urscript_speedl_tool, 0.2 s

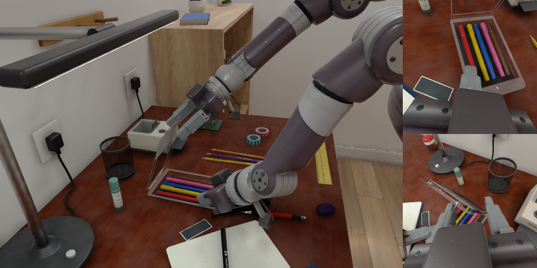R -72 356 668, -74 57 -35, -44 -2 90, 56. L -10 483 546, -57 65 51, 67 1 74, 0. Camera 514, -2 49 87, 100 3 0

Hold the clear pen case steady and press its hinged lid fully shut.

speedl(in_tool([-0.121, -0.075, -0.070, 0.12, -0.34, -0.51]), a=5) # right
rq_move(111) # right
speedl(in_tool([0.000, 0.000, 0.000, 0.00, 0.00, 0.00]), a=5) # left
rq_move(255) # left
